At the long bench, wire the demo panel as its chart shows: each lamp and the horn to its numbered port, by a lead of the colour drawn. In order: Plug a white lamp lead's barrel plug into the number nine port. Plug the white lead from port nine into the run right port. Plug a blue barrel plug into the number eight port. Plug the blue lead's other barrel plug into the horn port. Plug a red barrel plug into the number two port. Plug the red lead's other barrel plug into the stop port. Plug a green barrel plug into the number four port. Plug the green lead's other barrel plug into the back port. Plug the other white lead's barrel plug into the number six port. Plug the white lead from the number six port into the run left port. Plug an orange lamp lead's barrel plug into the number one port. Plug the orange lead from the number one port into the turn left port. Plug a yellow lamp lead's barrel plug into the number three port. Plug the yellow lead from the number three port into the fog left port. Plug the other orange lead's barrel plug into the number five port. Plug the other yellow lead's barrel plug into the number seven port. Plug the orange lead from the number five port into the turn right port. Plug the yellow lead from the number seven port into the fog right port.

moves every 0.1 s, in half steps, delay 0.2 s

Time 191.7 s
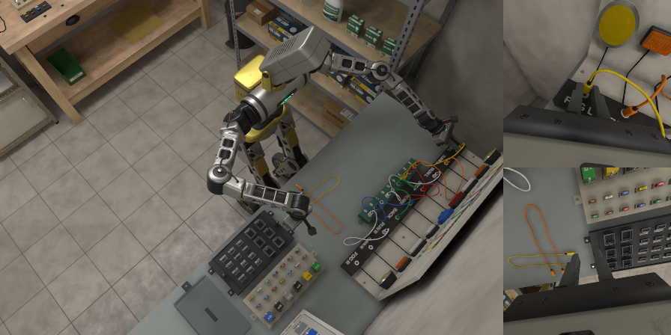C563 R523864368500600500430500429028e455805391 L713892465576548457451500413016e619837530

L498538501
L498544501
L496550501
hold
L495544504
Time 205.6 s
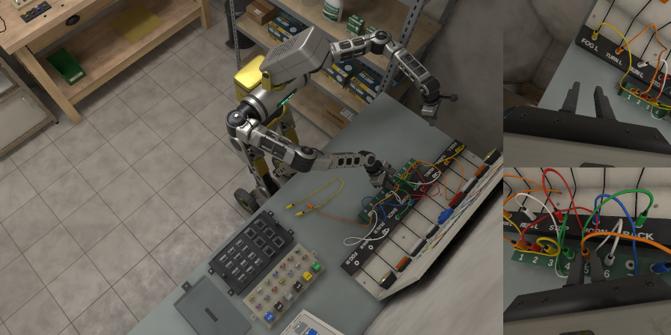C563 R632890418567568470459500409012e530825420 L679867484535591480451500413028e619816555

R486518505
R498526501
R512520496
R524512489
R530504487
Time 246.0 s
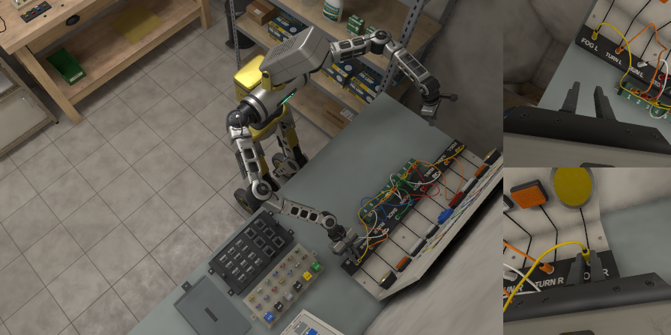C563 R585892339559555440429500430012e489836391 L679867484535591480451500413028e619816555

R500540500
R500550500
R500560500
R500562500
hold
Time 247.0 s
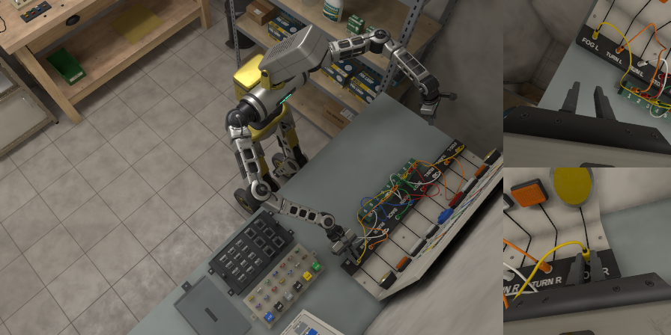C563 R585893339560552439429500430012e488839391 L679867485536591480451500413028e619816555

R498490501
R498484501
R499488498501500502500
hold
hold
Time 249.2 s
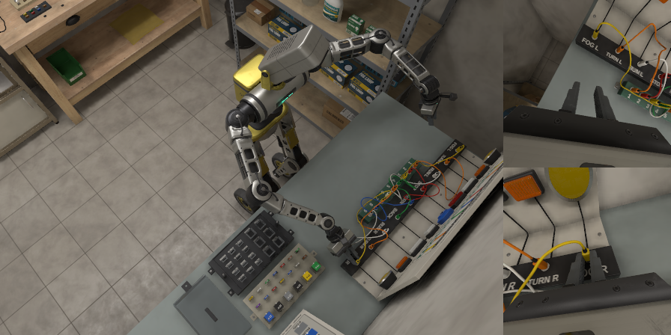C563 R585895339560553440429500430012e489839391 L679867485536591480451500413028e619816555

R498500501e502478496
R498496501e505478496
R500494503e502494499
hold
hold
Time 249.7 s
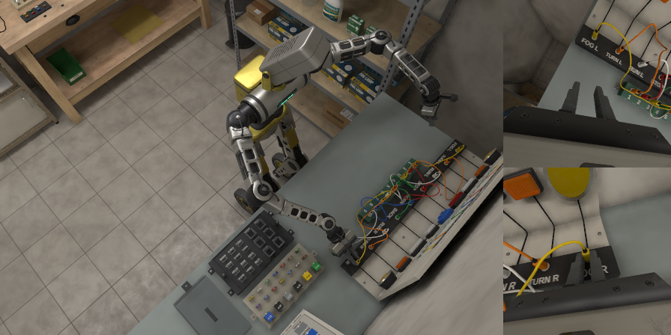C563 R585895338559556441429500429012e489837391 L679867484535591480451500413028e619817555

R498494501500500500510
hold
hold
hold
R500502500
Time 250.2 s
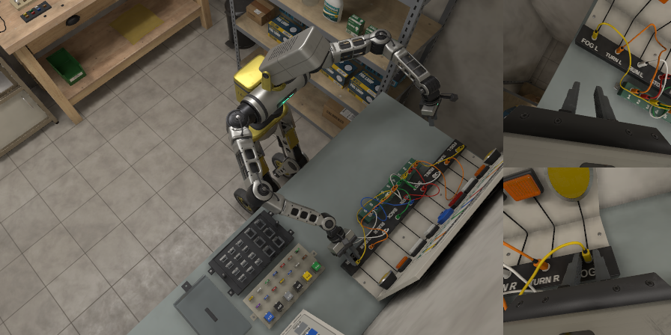C563 R585894339558556441429500430022e488836391 L679867484536591480451500413028e619817555

hold
hold
R495496506 L500500500500500500540
R488488514 L500500500500500500540
R472472526 L500500500500500500540
R458460540 L500500500500500500540
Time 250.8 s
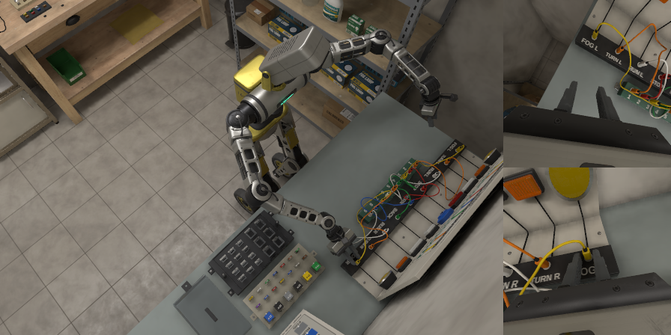C563 R583893340558556441429500430022e486836390 L679867484535591480451500413066e619817555

R446446554e428466485 L500500500500500500534
R437440563501500502506e423458488
R438442560510500510500e437452493
R444446553520502520500e456450498 Le500498500
R454452545531502531500e483456501
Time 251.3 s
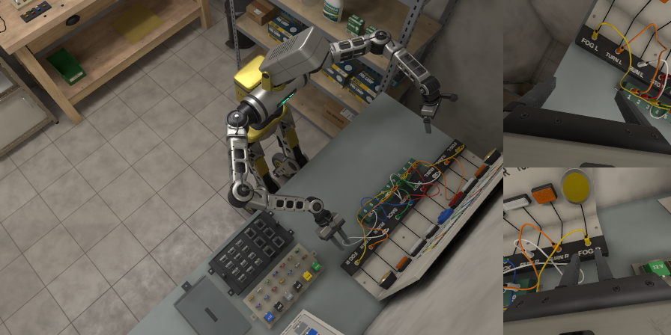C563 R569879354557559443429500430028e469827387 L679867484535591480451500413110e619817555

R462458542539500541540e504460502
R470462550538498539540e520462503
R481468565529498528540e518466504
R496474581509498508540
R509482597492500493530
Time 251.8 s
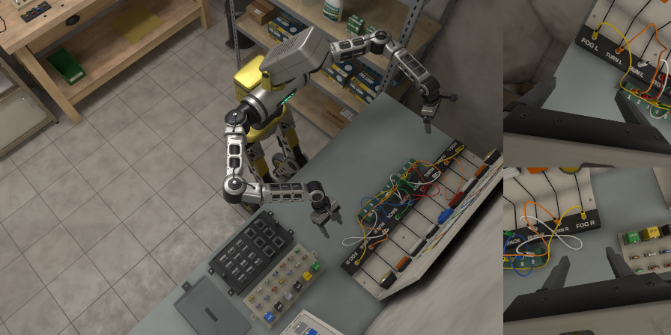C563 R560868368536586464429500430080e468816387 L679867484535591480451500413110e619816555

R516486606484500482500
R519488611477500477500
R520490608477500477500
R518490599480500477500
R513492576484500482500
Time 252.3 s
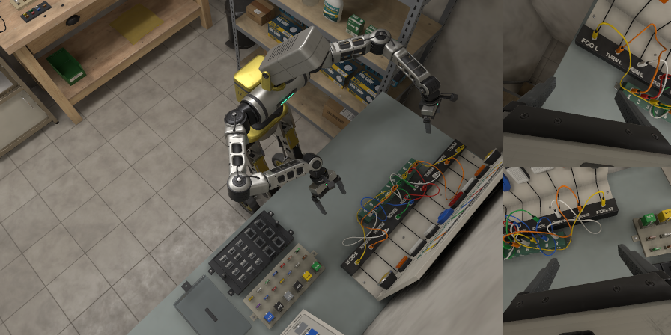C563 R564864396547573452429499430110e475815388 L679867484535591480451500413110e619817555

R508496550490500490500e540496507
R504498522496500495500
R502498506
hold
R500500500
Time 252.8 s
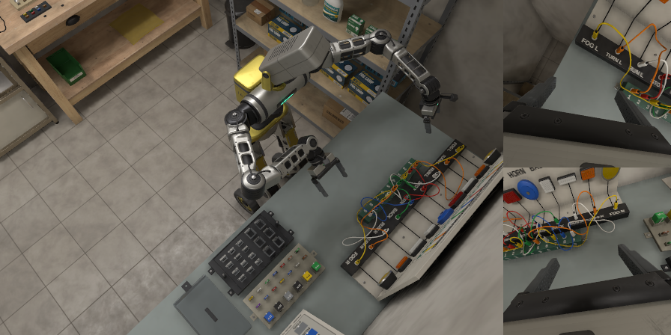C563 R566863408554564446429500430110e484815389 L679867484535591480451500413110e619817555

hold
hold
hold
hold
hold
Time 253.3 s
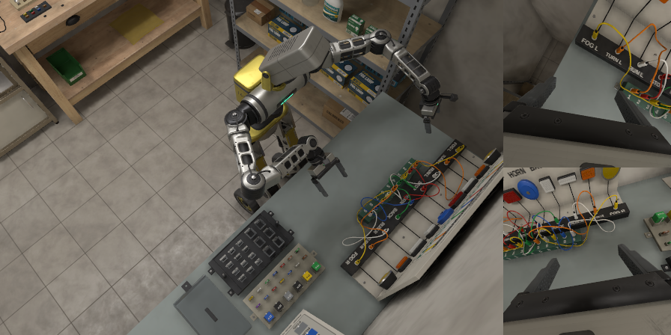C563 R566863408554565446429500430110e484815389 L679867484535591480451500413110e619817555

hold
hold
hold
hold
hold
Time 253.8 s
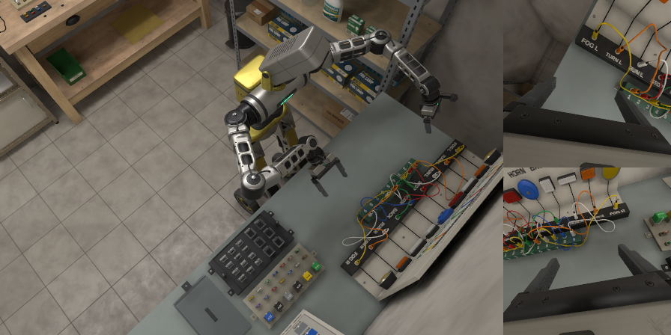C563 R566863408554565446429500430110e484815389 L679867484535591480451500413110e619817555

done
